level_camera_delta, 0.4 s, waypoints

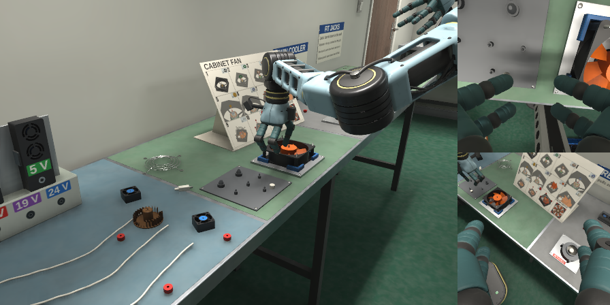R 557 75 1208, -80 60 3, -3 -9 100, 112, tips 19 -66 131, 19 66 131, -19 66 131, -19 -66 131. L 121 376 897, 0 100 1, 50 -1 87, 39, tips 19 27 112, 19 -28 112, -19 -28 112, -19 27 112. Base. Camera 462, 0 39 92, 100 0 0

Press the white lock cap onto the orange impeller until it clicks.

R500500500500500500500 L474551446499456500499t500501500i500499500m500499500r500500500 B500500500
